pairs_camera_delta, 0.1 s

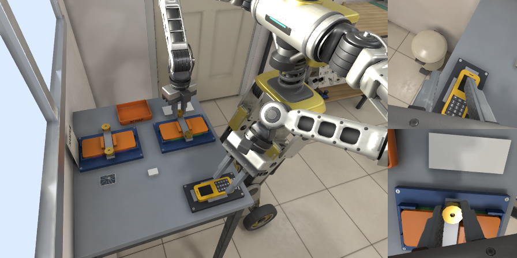R -53 -61 881, -6 69 72, 80 -40 45, 25. L 76 133 610, -52 78 35, -57 -62 54, 38. Base. Camera 650, 6 -69 -72

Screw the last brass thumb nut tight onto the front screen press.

R: position x=+1 y=+0 z=+0 rotation rx=-0.1 ry=+1.5 rz=+1.6 grip=+13 | L: position x=+0 y=+0 z=+0
